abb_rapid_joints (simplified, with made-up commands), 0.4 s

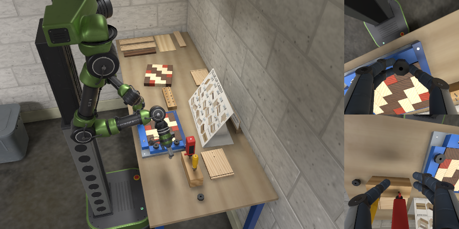R joints -3 -28 125 -37 -86 -97, 318 -266 167, 10 6 -99, -19 98 4, 48, tips 0 -33 146, 12 32 147, -12 32 147. L joints -62 -24 110 -35 -106 -61, 219 92 87, 1 0 -100, 49 87 1, 25, tips 0 21 145, 12 -21 146, -12 -20 146. Torso joints 841. Base. Camera 125 -1196 1345, 16 70 -69, 97 -22 0
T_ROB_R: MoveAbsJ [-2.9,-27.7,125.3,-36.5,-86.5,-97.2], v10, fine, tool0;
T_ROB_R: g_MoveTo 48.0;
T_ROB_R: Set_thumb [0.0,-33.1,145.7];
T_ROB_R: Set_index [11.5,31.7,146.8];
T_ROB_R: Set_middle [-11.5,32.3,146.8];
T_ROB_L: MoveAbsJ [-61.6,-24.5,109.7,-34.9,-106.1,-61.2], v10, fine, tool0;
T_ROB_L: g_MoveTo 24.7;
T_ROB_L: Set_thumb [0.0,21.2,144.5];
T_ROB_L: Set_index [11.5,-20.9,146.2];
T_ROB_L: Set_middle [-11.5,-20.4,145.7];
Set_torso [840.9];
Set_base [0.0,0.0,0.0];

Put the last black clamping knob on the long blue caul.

T_ROB_R: MoveAbsJ [17.9,-12.6,122.0,-40.1,-106.0,-81.8], v400, fine, tool0;
T_ROB_R: g_MoveTo 47.0;
T_ROB_R: Set_thumb [0.0,-32.9,145.9];
T_ROB_R: Set_index [11.5,31.2,146.3];
T_ROB_R: Set_middle [-11.5,31.2,146.8];
T_ROB_L: MoveAbsJ [-61.2,-24.2,109.4,-34.4,-106.1,-61.2], v10, fine, tool0;
T_ROB_L: g_MoveTo 10.5;
T_ROB_L: Set_thumb [0.0,7.3,140.5];
T_ROB_L: Set_index [11.5,-8.8,142.1];
T_ROB_L: Set_middle [-11.5,-8.3,141.7];
Set_base [-0.2,0.1,0.0];
